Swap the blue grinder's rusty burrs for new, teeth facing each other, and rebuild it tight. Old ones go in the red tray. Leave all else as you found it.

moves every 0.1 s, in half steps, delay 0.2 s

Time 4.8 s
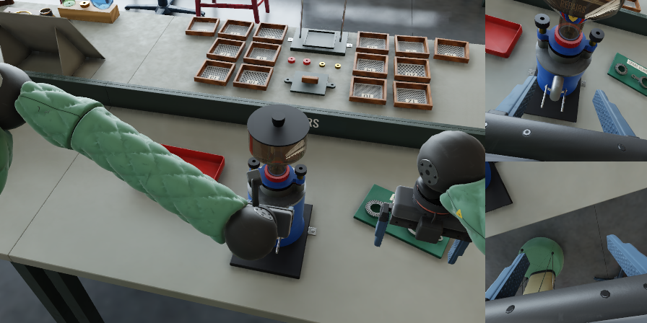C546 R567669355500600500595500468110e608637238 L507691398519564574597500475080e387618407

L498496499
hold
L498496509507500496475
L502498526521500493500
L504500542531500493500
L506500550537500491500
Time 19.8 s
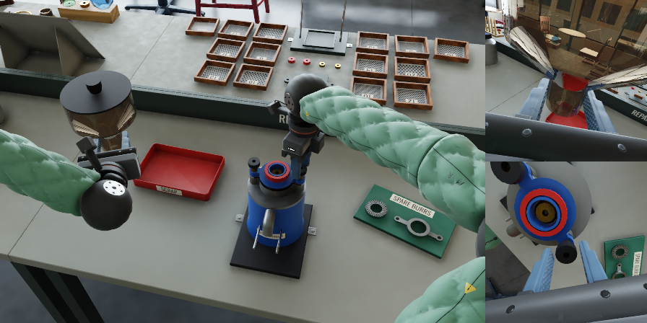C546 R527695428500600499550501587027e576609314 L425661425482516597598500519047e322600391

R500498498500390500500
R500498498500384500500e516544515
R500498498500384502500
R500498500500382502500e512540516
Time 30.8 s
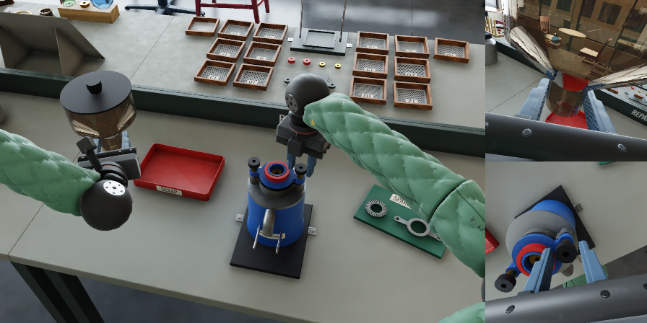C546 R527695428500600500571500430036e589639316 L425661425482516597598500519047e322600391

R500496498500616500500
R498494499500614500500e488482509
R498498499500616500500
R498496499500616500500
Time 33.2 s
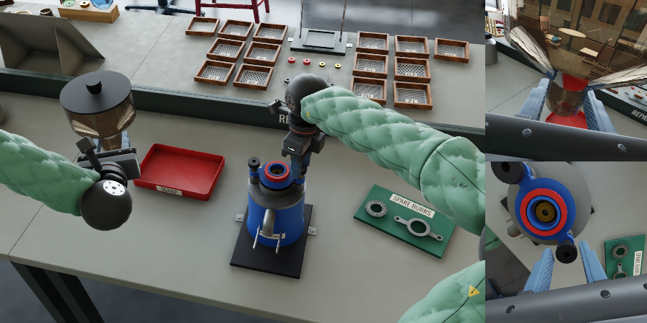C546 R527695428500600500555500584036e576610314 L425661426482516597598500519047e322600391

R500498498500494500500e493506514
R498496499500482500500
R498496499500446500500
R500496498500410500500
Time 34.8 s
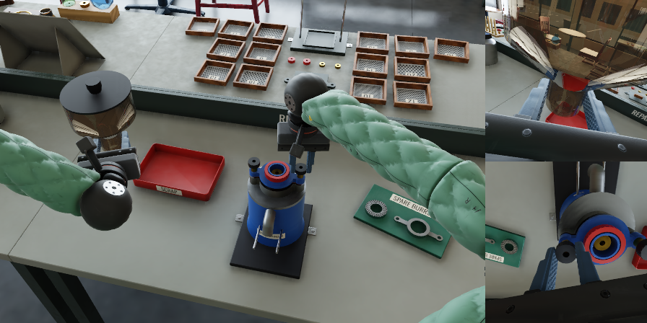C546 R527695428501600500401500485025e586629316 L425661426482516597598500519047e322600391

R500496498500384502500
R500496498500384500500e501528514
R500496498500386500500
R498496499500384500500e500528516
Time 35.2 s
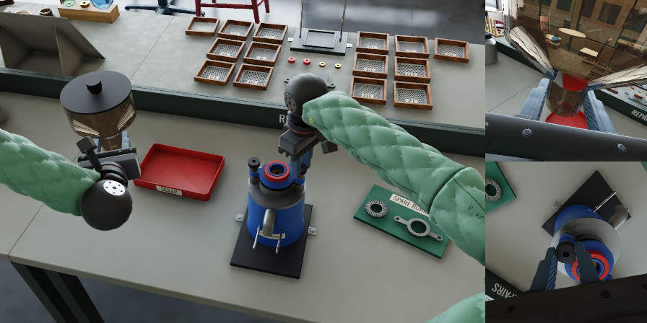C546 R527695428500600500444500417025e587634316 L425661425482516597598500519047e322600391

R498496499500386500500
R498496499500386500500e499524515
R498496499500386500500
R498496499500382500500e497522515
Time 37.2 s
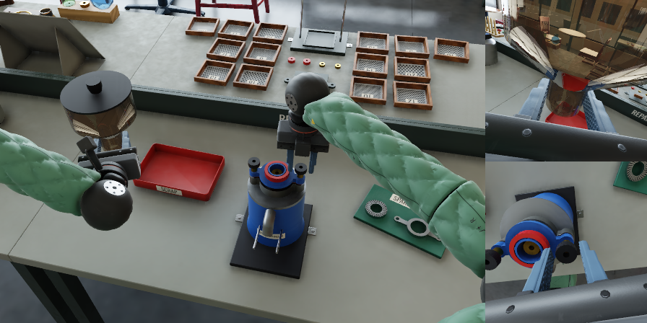C546 R527695428500600500590500457037e589642317 L425661425482516597598500519047e322600391

R498496499500612500500e490486509
R497498497500612500500
R498496499500612500500e490486509
R498496499500612500500
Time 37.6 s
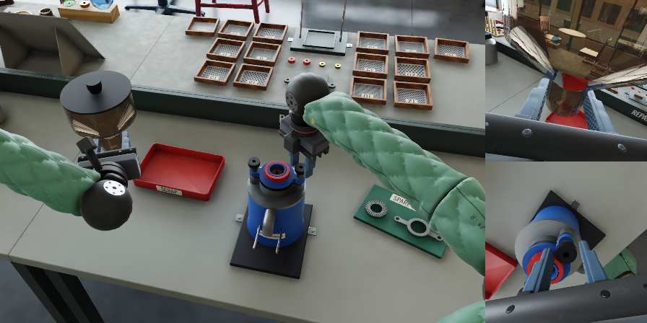C546 R527695428500600500542500409037e589638316 L425661426482516597598500519047e322600391

R498496499500610500500e488484511
R498498499500612500500
R498494499500614500500e486482511
R500498498500610498500
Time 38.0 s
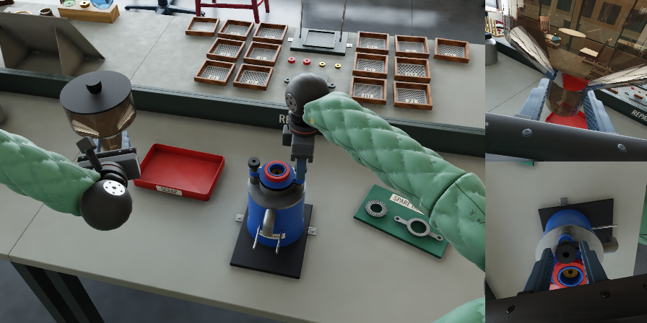C546 R527695428500600500455500411037e587634316 L425661426482516597598500519047e322600391

R500496498500612498500e486480509
R500496498500612500500
R498496499502612500500
R498496499500610500500e484482512
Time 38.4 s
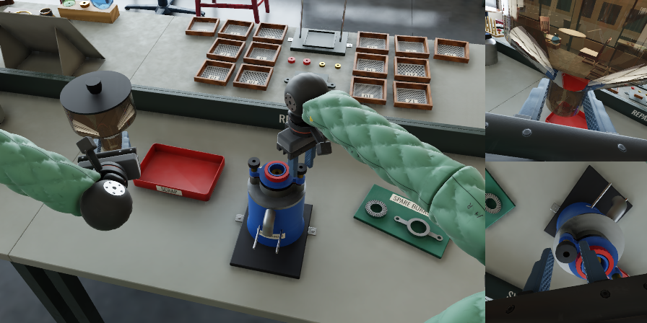C546 R527695428500600500405500470037e586629315 L425661426482516597598500519047e322600391

R497498497500610500500
R498496499500614500500
R498496499500612498500e482478510
R500496498500610500500
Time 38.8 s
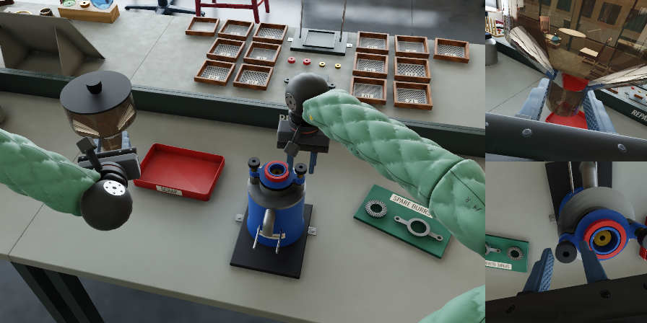C546 R527695428500600500412500547037e584624315 L425661425482516597598500519047e322600391

R500494498500612500500e480474511
R499496496500612500500
R498496499500604500500
R498498499500566500500
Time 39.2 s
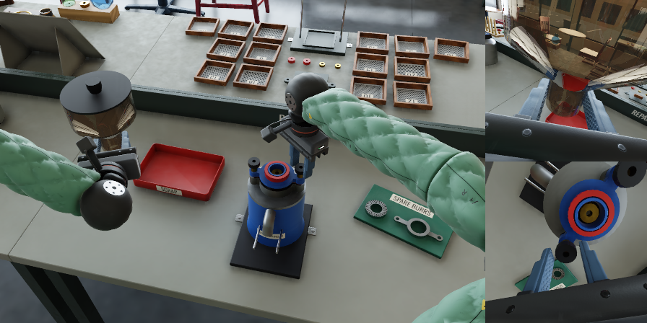C546 R527694428500600500472500596037e581617314 L425661426482516597598500519047e322600391

R498496499500528500500
hold
hold
R500498498500494500463
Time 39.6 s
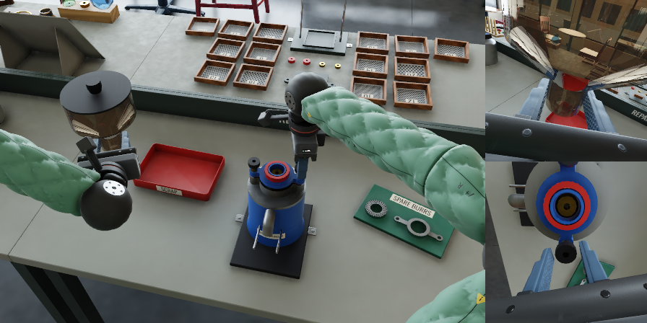C546 R527695428500600500501500600037e580616314 L425661426482516597598500519047e322600391

R500498498500482500500
R500496498500448500500e499518515
R500496498500412500500
R498496499502394500500
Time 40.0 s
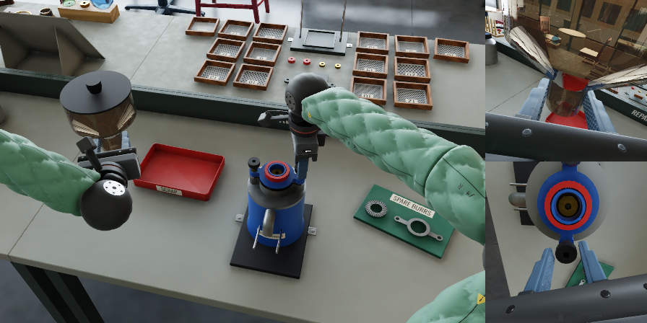C546 R527695428500600499484501599025e580617314 L425661426482516597598500519047e322600391

R500496498502388500500e510536516
R500496498500388500500
R500496498500386500500
R498496499500386500500e506536515
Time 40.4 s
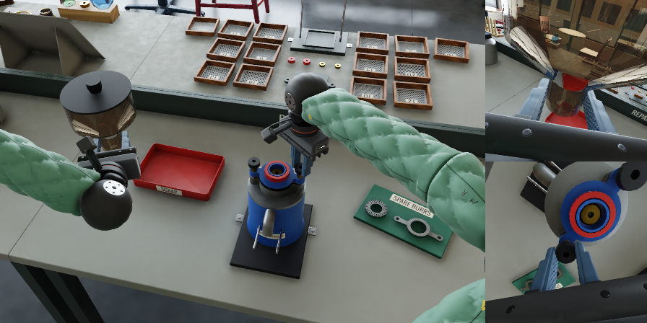C546 R527695428500600499420500560025e583622315 L425661426482516597598500519047e322600391

R498496499500386500500
R498496499500388500500e504530516
R500496498500390500500
R500496498500390500500
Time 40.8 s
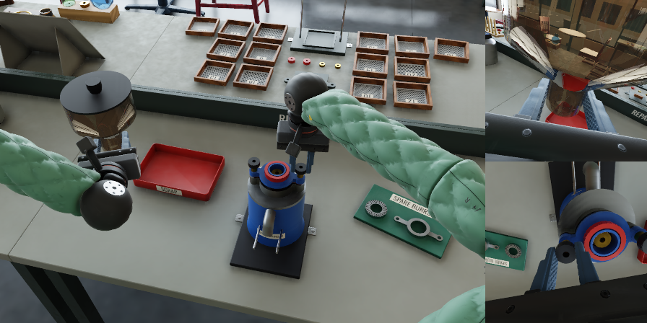C546 R527695428500600500401500484025e585628315 L425661426482516597598500519047e322600391

R500496498500390500500e501528514
R498496499500388500500
R498496499500390500500
R498496499500388500500e501526514
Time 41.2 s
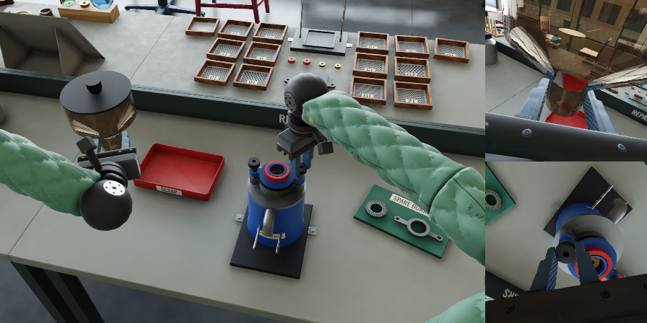C546 R527695428501600500434500425025e587633316 L425661425482516597598500519047e322600391

R498496499500388500500
R498496499500386500500
R498496499500388500500e499526515
R498496499500388500500
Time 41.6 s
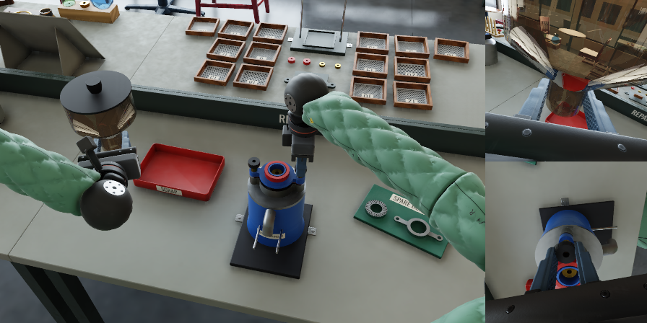C546 R527695428500600500517500401025e588638316 L425661425482516597598500519047e322600391

R498496499500388500500e497522515
R498496499500388500500
R498496499500386500500
R500496498500388500500e497522515
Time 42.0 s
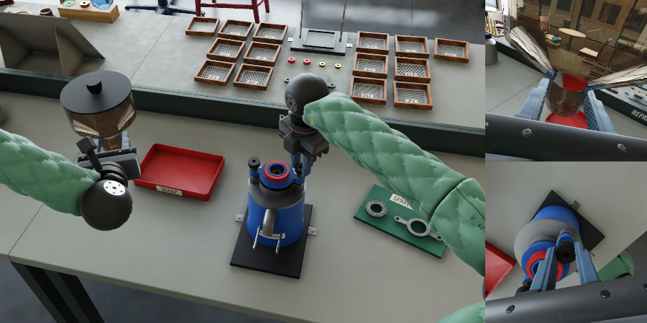C546 R527695428500600501576500435025e589641317 L425661425482516597598500519047e322600391

R500496498500394500500
R498492499500434500500
R498490499
hold
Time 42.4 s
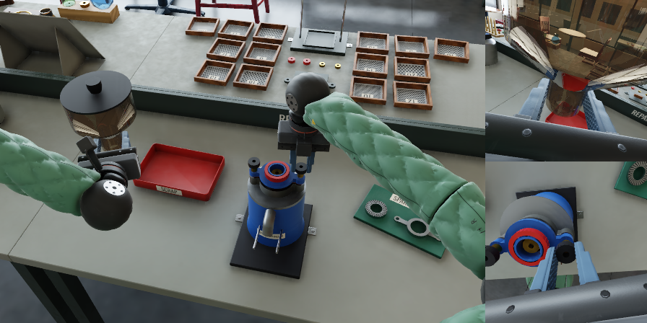C546 R527694428499600500600501508025e590644317 L425661425482516597598500519047e322600391

hold
hold
R499476496
R499456496
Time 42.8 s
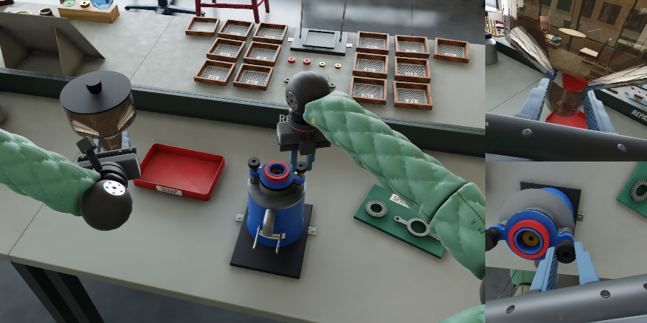C546 R527693428499600500600501509025e590644317 L425661425482516597598500519047e322600391

R499440496500510500500e486478511
R501440494500522498500e487474507
R511450479500540498500e498480492
R526464461500558500500e512486473
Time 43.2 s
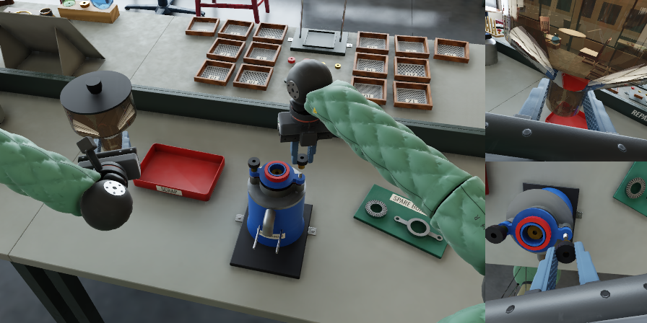C546 R528684427500600500600500502025e589639317 L425661425482516597598500519047e322600391

R545488438500574500500e529498448
R555508426500584500500e538508434
R554536424500592500500e539518431
R548558431500598500500e535524438
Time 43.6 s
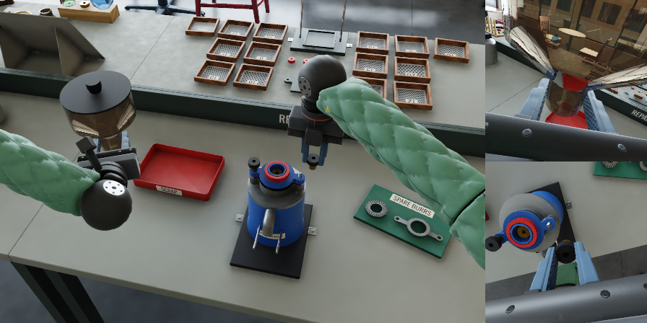C546 R535681417500600500590500455025e595637305 L425661425482516597598500519047e322600391

R533578449500594500500e527532457
R526592461500592500500e522538470
R518598471500586500500e516536482
R516598474500584500500e513536487
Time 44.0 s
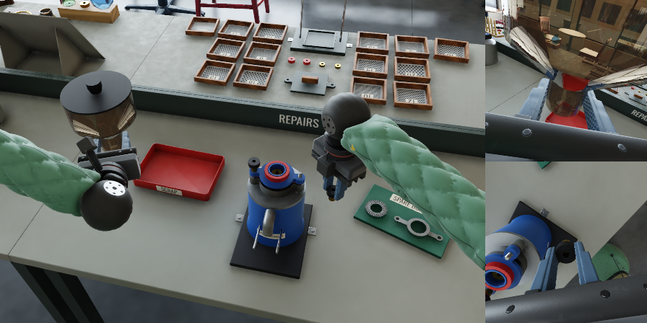C546 R544699405500600500535500406025e601643293 L425661425482516597598500519047e321601391

R514602474500586500500e512536489
R516600474500584500500e510538491
R514600474500586500500e510536491
R514598474500584500500e509536494
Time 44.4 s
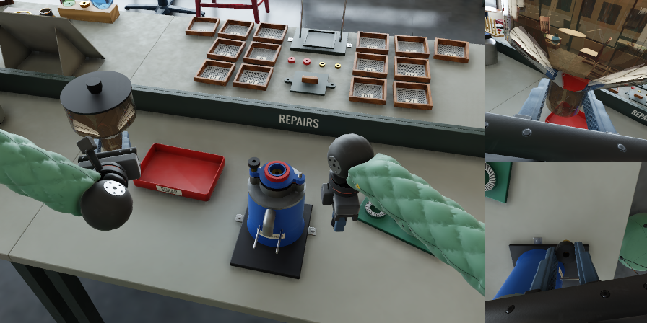C546 R548721399500600500476500403025e605650288 L425661425482516597598500519047e321601391

R513598478502584500500
R509590484502576500500
R502574491500556500500
R499552496500532500500
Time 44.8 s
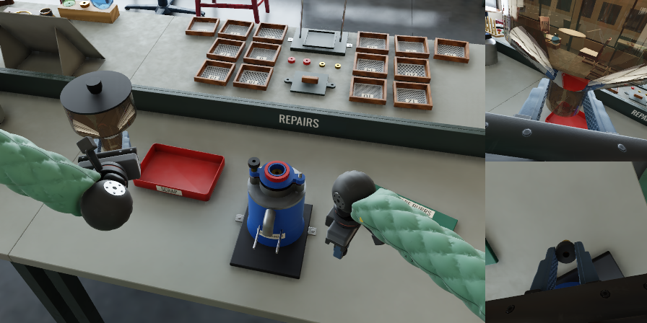C546 R551741396500600500428500431025e607657285 L425661425482516597598500519047e321601391

R498536499500516500500
R498524499
R498510499
Re495500515
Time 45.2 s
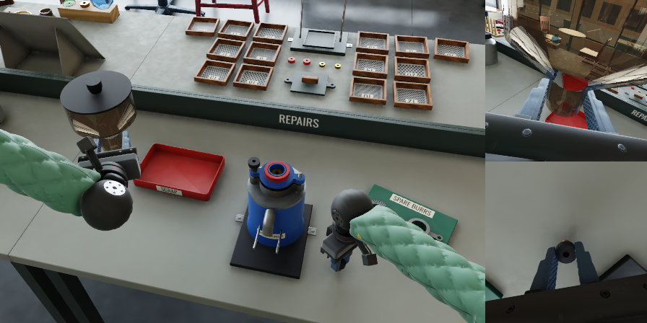C546 R551749396500600500421500439025e607661286 L425661425482516597598500519047e321601391

hold
hold
hold
hold
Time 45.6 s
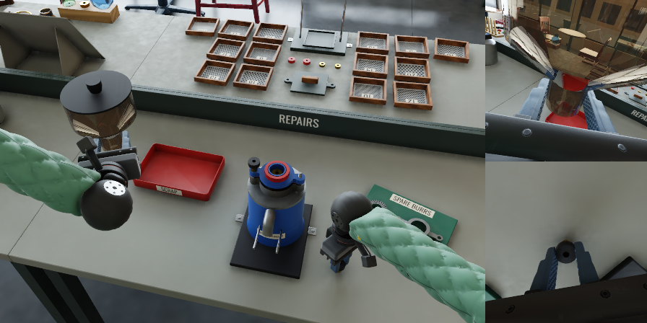C546 R551749396500600500421500439025e607660287 L425661425482516597598500519047e322600391

R498496500
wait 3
R496496499500500500519
hold
R498496499
hold
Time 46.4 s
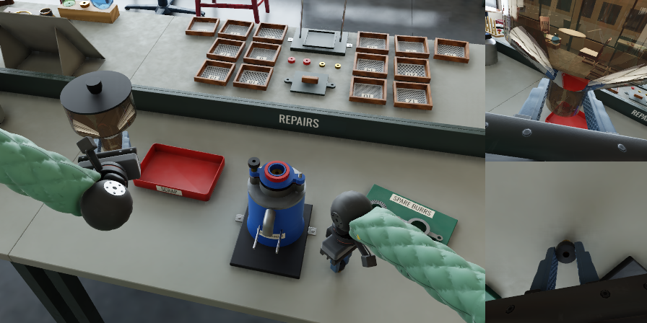C546 R551749396500600500421500439028e607660287 L425661425482516597598500519047e322600391

hold
hold
R498484499500502498500
R498462499500504498500
R494432501500520500500
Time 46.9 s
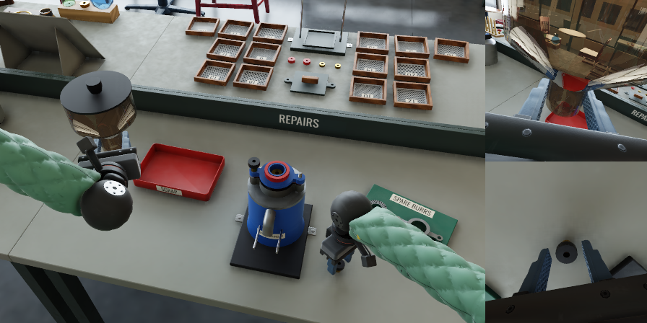C546 R551748396500600500421500439044e607660287 L425661425482516597598500519047e322600391

R489410507500546500500e492470510
R480396513500564500500e488458517
R474392519500570500500e484454526
R470392521500572500500e482452529
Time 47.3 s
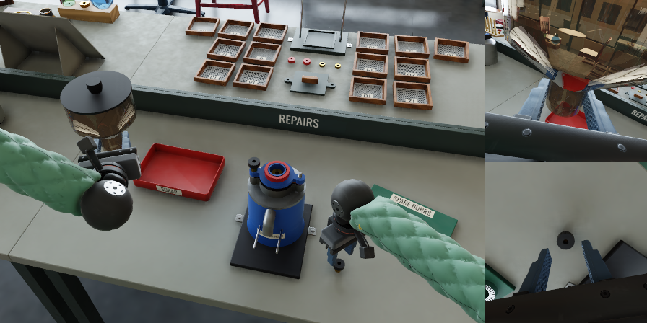C546 R549732397500600500407500463044e606654286 L425661425482516597598500519047e321601391

R470394521500572498500
R470396519500572498500
R468390522500574500500
R465394525500574500500e472448537
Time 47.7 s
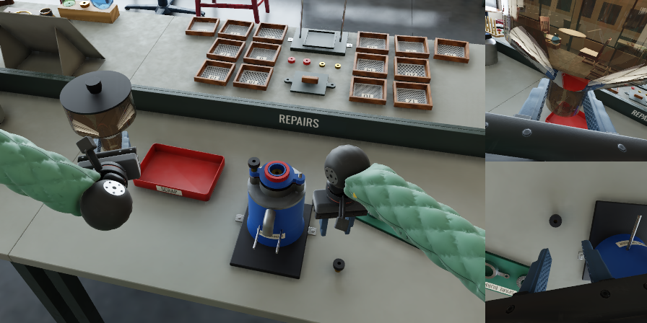C546 R543710402500600500401500514044e602643291 L425661426482516597598500519047e322601391

R457398528500578500500e465442545
R446410539500582500500e456442559
R431432549500582500500e449448571
R419454560500582500500e440454586
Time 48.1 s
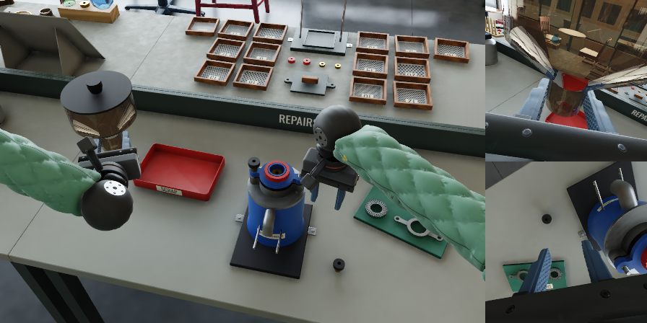C546 R535691408500600500423500563044e596632297 L425661425482516597598500519047e322600391

R414476563500578500500e436462589
R413488566500574500500
R412492564500574500500
R414496563500572500500
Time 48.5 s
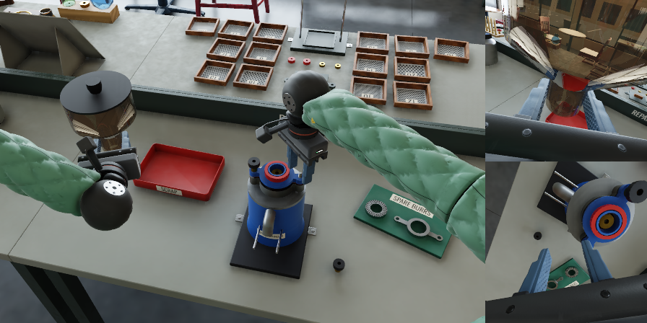C546 R520685419500600499462500593044e584622313 L425662426482516597598500519047e322601391

R421500557502570500500
R439516545502564500500
R459536528502560500500e456498549
R480548513500544500500
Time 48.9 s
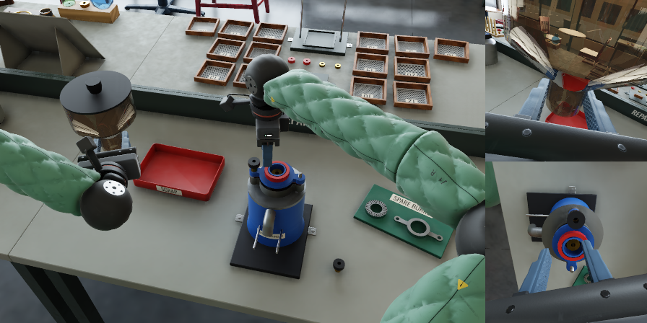C546 R502686433500600500517500599044e571617327 L425661426482516597598500519047e322600391

R493546504
R500534498
R501516496
hold
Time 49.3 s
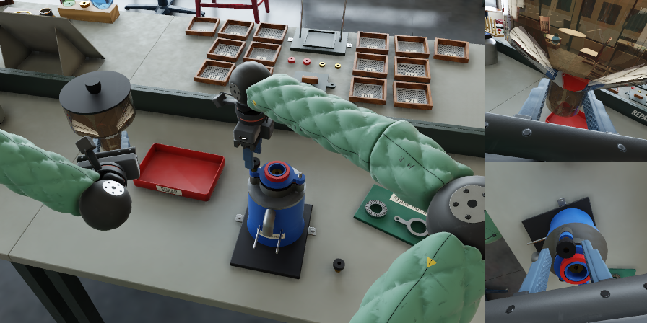C546 R500695435500600499536501593044e568619331 L425661426482516597598500519047e322601391

hold
hold
R500498500500502500500
R502498500500500500460
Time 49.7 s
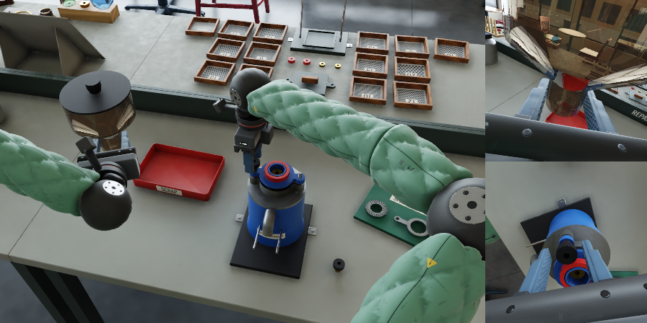C546 R500696435500600500536500593044e569619331 L424661426482516597598500519047e321601391

R501498498500494500460
R501496496500482500460
R500496498500446500471
R500496500502410500500
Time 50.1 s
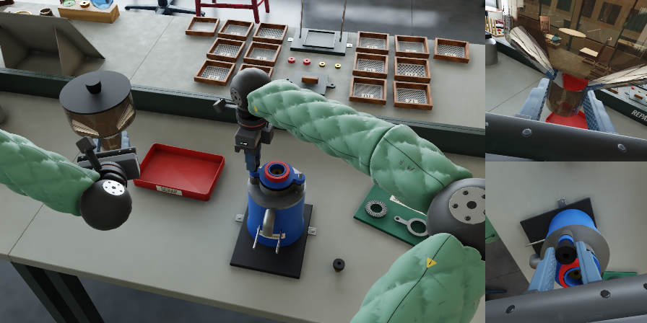C546 R500696435500600499527501596026e569619331 L424661426482516597598500519047e322601391

R500496500500390502500e508538517
R500496500500386500500
R500496500502384500500
R500496500502384500500
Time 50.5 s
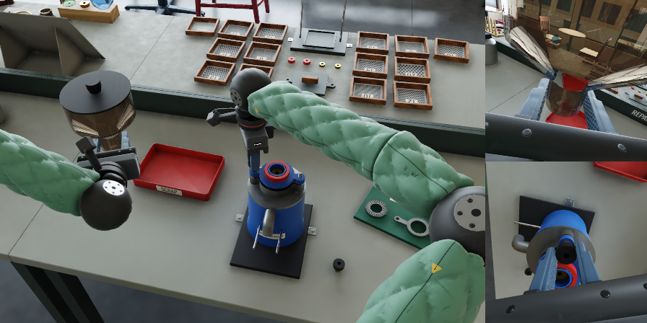C546 R500696435500600499453501588026e572625332 L425661425482516597598500519047e322600391

R500496502500384502500e504538516
R500496502500386502500
R499496502502384501500
R499496502502382501500e503536514
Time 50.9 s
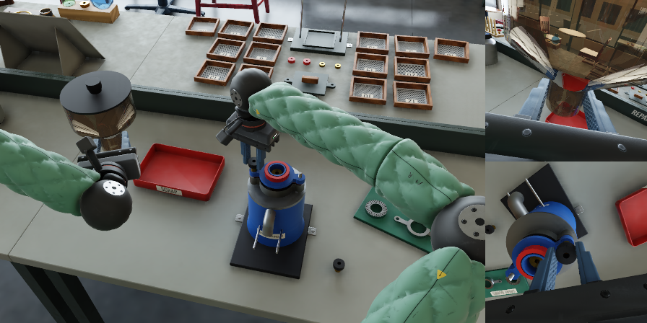C546 R500696434500600499407501536026e574631333 L425661425482516597598500519047e322600391

R499496502502384501500
R499496502502384501500
R497496503502384501500e501530512
R497496503500384502500
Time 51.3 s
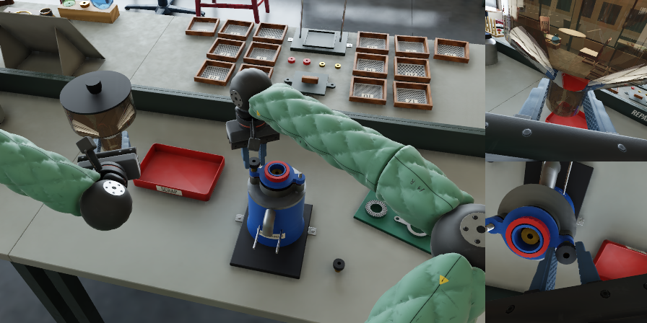C546 R500696434501600499414501448026e575637333 L425661426482516597598500519047e322600391

R497496503500382502500
R496496501501384504500e499528513
R494496501500384502500
R494496501500384502500
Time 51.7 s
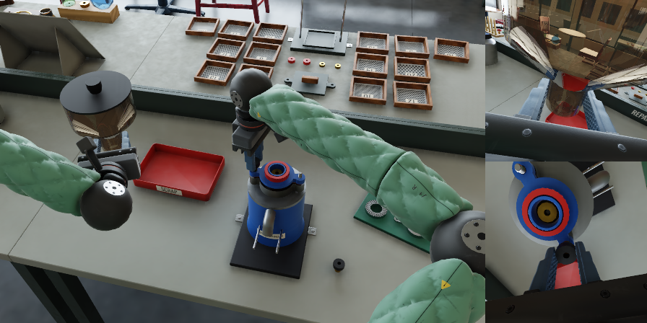C546 R500696435501600500470500405026e576641334 L425661426482516597598500519047e322600391

R494496501500382502500
R494496499499384502500e497528513
R496496499500384500500
R496496499500382500500
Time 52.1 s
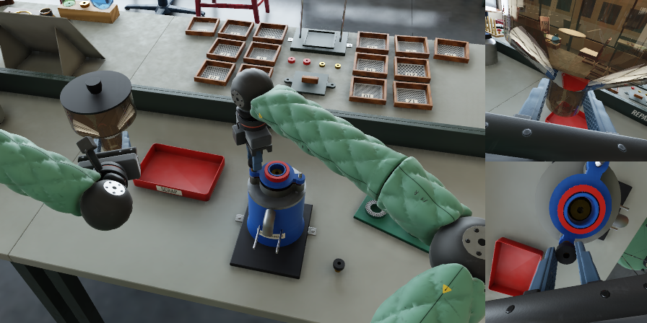C546 R500696435500600500549500413026e577645334 L425661426482516597598500519047e322600391

R496496499500384500500e495524514
R495496497500384500500
R495496497500384500500
R497496497498392500500
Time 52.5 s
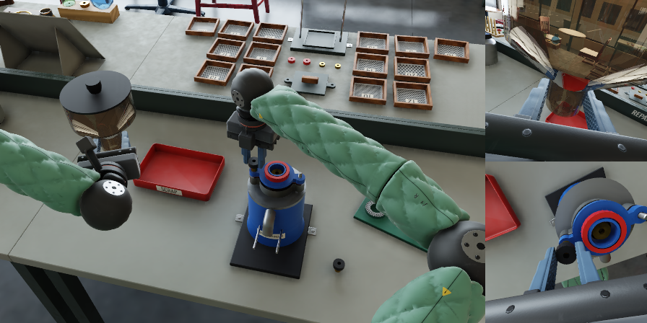C546 R500696435500600501599500485026e578649335 L425661426482516597598500519047e322600391

R497496497500426500500e493514512
R497496497500470500500
hold
hold
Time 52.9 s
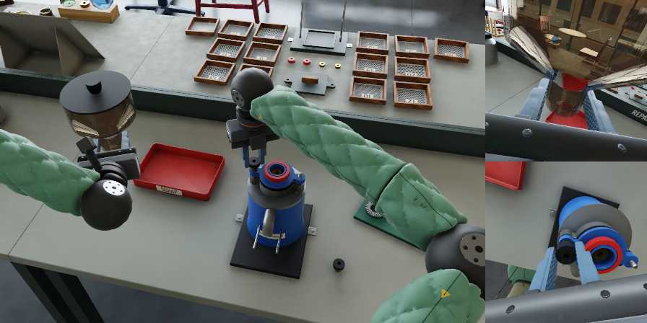C546 R500696435500600500596500528026e578651335 L425661426482516597598500519047e322600391

R500498498
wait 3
R500496498500506500510
R497496497500518500500
R497496497500554500500
R500496498500592500500
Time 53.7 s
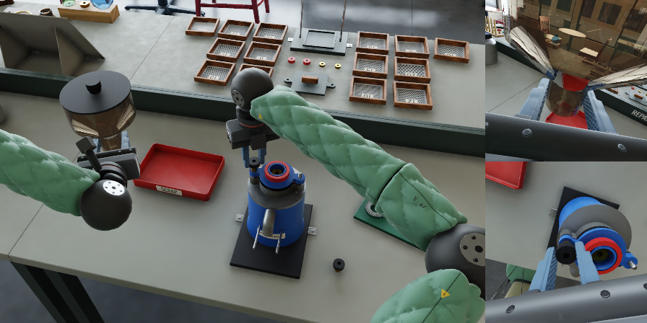C546 R500696435500600500597500525028e578650335 L425661426482516597598500519047e322600391

R500496498500612500500e491488506
R500496498500616500500
R500496498500614500500
R500496498500616500500e493492506
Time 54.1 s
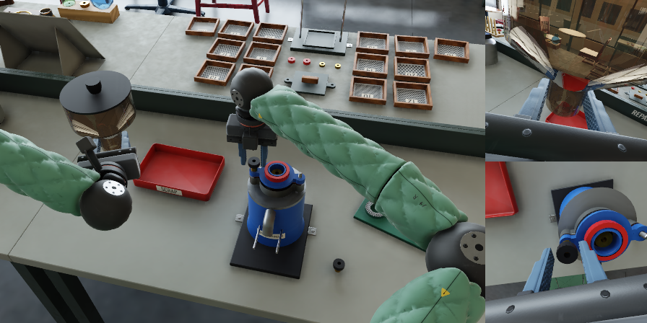C546 R500696435500600500588500453036e577647335 L425661426482516597598500519047e322601391

R500498498500618500500
R500498498500618500500e491488506
R500498498500616500500
R499496496500616500500e491484504
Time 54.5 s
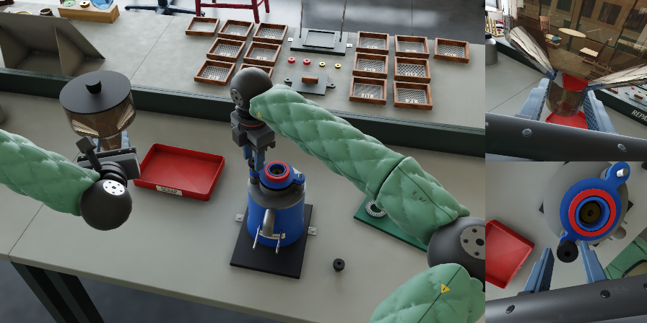C546 R500696435500600500525500403036e577644335 L425661426482516597598500519047e322600391

R499496496502614500500
R500496498502616500500
R500496498500614500500e489486507
R500498498500616500500
